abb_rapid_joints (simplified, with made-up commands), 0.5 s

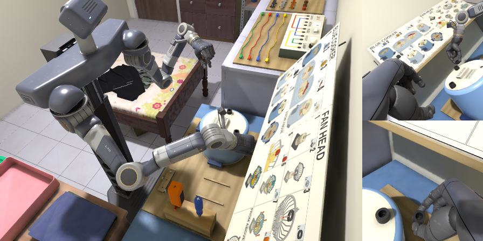R joints 13 67 -60 62 65 -59 29, 632 48 190, -16 46 -87, 95 31 -1, 10, tips 15 28 124, 15 61 125, 7 45 64, -10 41 57, -22 41 51. L joints 89 37 -25 110 101 -98 -39, 364 360 313, 50 -36 -79, -64 46 -62, 22, tips 15 -21 124, 15 -73 126, 7 -44 74, -10 -40 66, -21 -40 59. Torso joints 592. Base. Camera 758 -603 1003, -37 60 -71, 90 42 -10
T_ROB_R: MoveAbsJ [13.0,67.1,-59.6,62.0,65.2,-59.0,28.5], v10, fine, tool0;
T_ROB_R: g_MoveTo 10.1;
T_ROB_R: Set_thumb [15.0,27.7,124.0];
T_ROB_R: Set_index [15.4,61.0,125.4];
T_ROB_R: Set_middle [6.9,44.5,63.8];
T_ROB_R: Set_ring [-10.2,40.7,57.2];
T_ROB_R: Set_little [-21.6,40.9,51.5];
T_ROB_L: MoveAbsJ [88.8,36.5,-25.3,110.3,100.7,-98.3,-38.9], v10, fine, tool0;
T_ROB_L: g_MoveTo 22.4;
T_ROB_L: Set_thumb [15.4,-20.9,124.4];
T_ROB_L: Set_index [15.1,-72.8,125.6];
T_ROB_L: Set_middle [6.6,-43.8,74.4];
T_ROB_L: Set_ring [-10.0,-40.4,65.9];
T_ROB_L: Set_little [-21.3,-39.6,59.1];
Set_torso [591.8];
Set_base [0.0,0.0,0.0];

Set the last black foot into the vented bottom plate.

T_ROB_R: MoveAbsJ [18.4,63.8,-64.9,89.5,55.9,-66.7,50.2], v300, fine, tool0;
T_ROB_R: g_MoveTo 0.0;
T_ROB_R: Set_thumb [16.1,39.2,121.2];
T_ROB_R: Set_index [16.8,50.2,122.1];
T_ROB_R: Set_middle [6.9,45.5,62.8];
T_ROB_R: Set_ring [-10.1,42.5,56.1];
T_ROB_R: Set_little [-21.2,40.9,51.2];
T_ROB_L: MoveAbsJ [88.8,36.5,-25.3,110.3,100.6,-98.3,-38.9], v10, fine, tool0;
T_ROB_L: g_MoveTo 22.7;
T_ROB_L: Set_thumb [15.9,-20.9,124.4];
T_ROB_L: Set_index [14.9,-72.7,125.6];
T_ROB_L: Set_middle [6.5,-43.9,74.6];
T_ROB_L: Set_ring [-10.1,-40.3,65.4];
T_ROB_L: Set_little [-21.0,-39.6,59.1];
Set_base [-0.1,-0.1,0.0];
